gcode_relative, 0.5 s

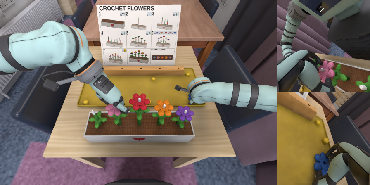R 540 -266 733, 0 0 -100, 75 -66 0, 26, tips 13 13 91, 13 66 91, 5 37 61. L 388 70 919, 6 -4 -100, 52 85 0, 26, tips 13 -13 91, 13 -66 91, 5 -37 56. Base. Head 0 40. Camera 206 0 1252, 58 0 -81, 0 -100 0

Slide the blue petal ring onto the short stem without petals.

T1 G91 G1 X-0.2 Y1.1 Z15.3 A0.0 B0.0 C0.0 S10.3
T1 M100 (thumb) -0.2 1.8 0.0
T1 M100 (index) -0.2 -1.7 -0.1
T1 M100 (middle) 0.0 0.1 -3.3
T2 G91 G1 X14.0 Y19.1 Z34.4 A0.1 B0.2 C2.7 S32.6
T2 M100 (thumb) 0.5 3.2 1.0
T2 M100 (index) 0.0 -3.2 1.0
T2 M100 (middle) 0.0 0.0 5.6
